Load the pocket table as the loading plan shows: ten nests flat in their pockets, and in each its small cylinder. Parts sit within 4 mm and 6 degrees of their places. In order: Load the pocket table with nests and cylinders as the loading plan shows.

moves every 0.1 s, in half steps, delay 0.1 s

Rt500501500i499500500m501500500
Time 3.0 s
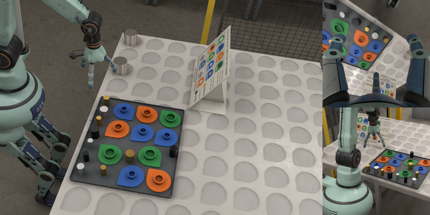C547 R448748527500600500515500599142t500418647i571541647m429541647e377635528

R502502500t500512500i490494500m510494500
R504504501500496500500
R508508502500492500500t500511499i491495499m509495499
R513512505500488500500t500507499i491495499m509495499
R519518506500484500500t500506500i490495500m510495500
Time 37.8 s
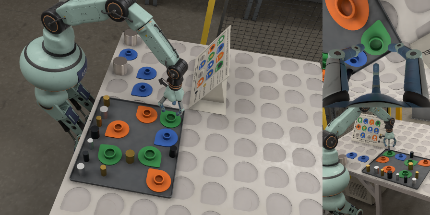C547 R536799526500600500597500523063t500460646i534520647m465520646e474684560

hold
hold
hold
R500518500
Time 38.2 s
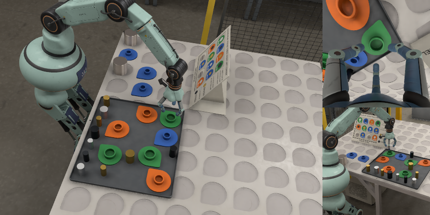C547 R535799526500600500597500523063t500460646i534520647m465520646e473684559

R500534500
R502542499
R502540499
R500534500
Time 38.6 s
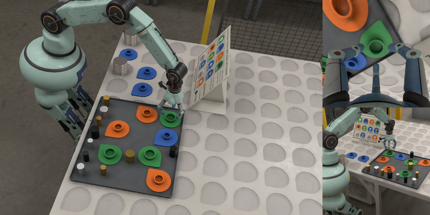C547 R535806526500600500597500523063t500460646i534520647m465520646e476689558

R500528500
R500524500
R500522500t500503500i497498500m503499500
R500516500t500504499i494497499m506497499
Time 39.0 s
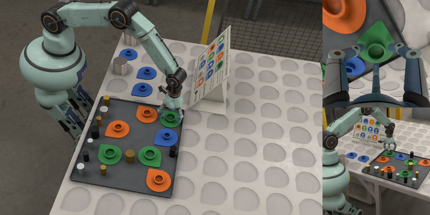C547 R535812526500600500597500523063t500460646i534520647m465520646e477693558

R500510500t500504500i496498500m504498500
Rt500504500i496498500m504498500
Rt500503501i497498501m503498501
Rt500504500i496498500m503498500
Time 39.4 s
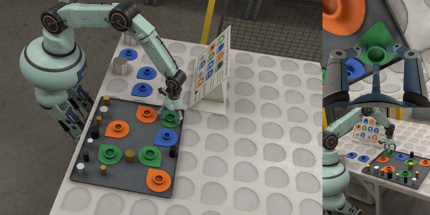C547 R535814526500600500597500523053t500465646i529517646m470517646e477694557

Rt500504500i496497500m504498500
Rt500501500i499499500m501500500
Rt500507498i491495497m509495497
Rt500513496i483490493m516491494
Rt500517494i478487490m521488491
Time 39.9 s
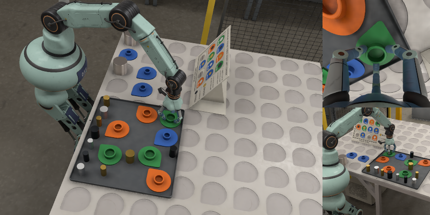C547 R535814526500600500597500523047t500468646i527516647m473516646e477694557

R500492500
R501482502i480488491
R502472511500496500500
R502468525500492500500
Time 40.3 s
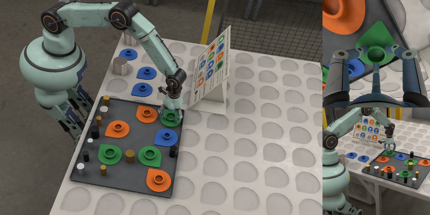C547 R535810527500600500597500524046t500469646i526515646m473516646e477691558

R505472548500486500500
R508478572500478500500
R511486595500470500500
R511492609500466500500
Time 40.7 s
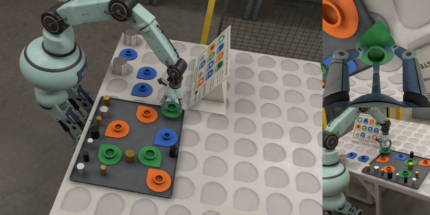C547 R537806541501600500592499539046t500469646i526515646m473516646e477685566

R513496620500464502500
R513498622501464502500
R512498624502462500500
R511500620500462500500
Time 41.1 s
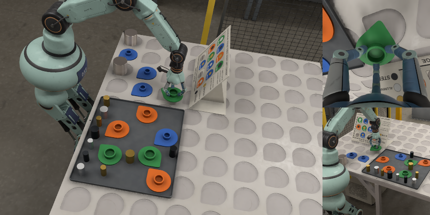C547 R539805568500600500578500562046t500469646i526515646m473516646e478681580

R513500622500462500500
R513500620502464500500
R513500622502464500500
R512500624502462500500
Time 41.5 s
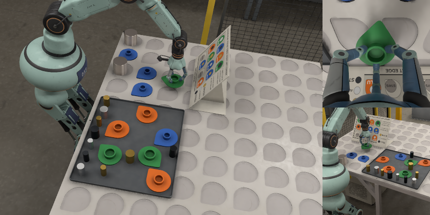C547 R541805594500600500558500582046t500469646i526515646m473516646e480681594

R512500624500462500500
R513500620500462500500
R513500620502462499500i479489491m519488491
R512500624502462500500
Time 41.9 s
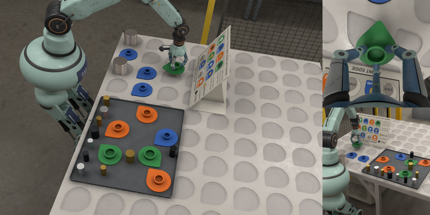C547 R544805621500600500531500595045t500469646i526515646m473516646e481684608

R513500622500464500500
R513500622500464500500
R511502620502462500500
R512504616502464499500
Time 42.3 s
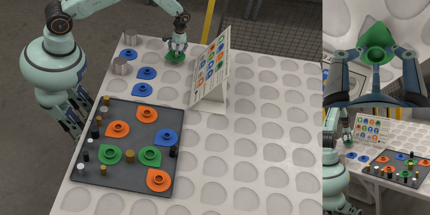C547 R546806648499600499504501600045t500469646i526515646m473515646e481692622

R510506605502468499500
R508508590500472500500
R507510574500478500500
R505510557502484500500
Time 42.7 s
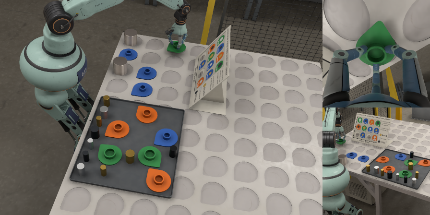C547 R548808668499600499482501598045t500469646i526515646m473515646e480703633

R504510534502490499500
R502510517500494498500
R501506506
hold
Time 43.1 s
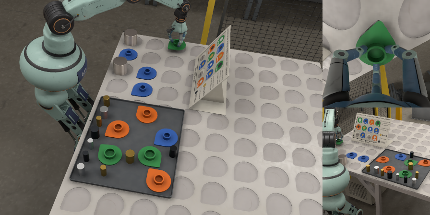C547 R548810673500600500477500597045t500469646i526515646m473515646e480707636

hold
hold
hold
R504510499499502498500
R509520498495502497500
